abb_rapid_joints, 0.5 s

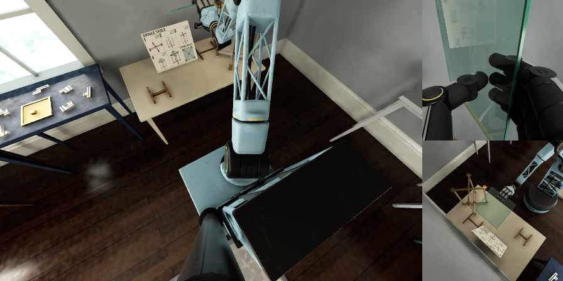R joints 29 43 8 100 -27 -67 12, 958 -277 1196, 97 0 24, -24 0 97, 0, tips 0 -19 172, 30 3 177, 0 5 177, -30 5 177. Torso joints 487. Base. Camera -7 174 1615, 36 -20 -91, -48 -88 0
MoveAbsJ [29.4,42.6,7.5,99.6,-26.7,-67.1,11.6], vmax, fine, tool0;
g_MoveTo 0.3;
Set_thumb [0.0,-18.9,171.9];
Set_index [30.3,3.4,177.4];
Set_middle [0.0,4.7,176.6];
Set_ring [-30.3,4.9,177.3];
Set_torso [487.3];
Set_base [0.0,0.0,0.0];

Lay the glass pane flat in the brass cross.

MoveAbsJ [34.1,42.4,6.1,89.4,-34.1,-61.9,21.8], vmax, fine, tool0;
g_MoveTo 0.0;
Set_thumb [0.0,-4.9,168.9];
Set_index [30.3,-13.6,167.4];
Set_middle [0.0,-12.0,166.7];
Set_ring [-30.3,-12.9,166.5];
Set_base [-0.2,0.0,0.0];
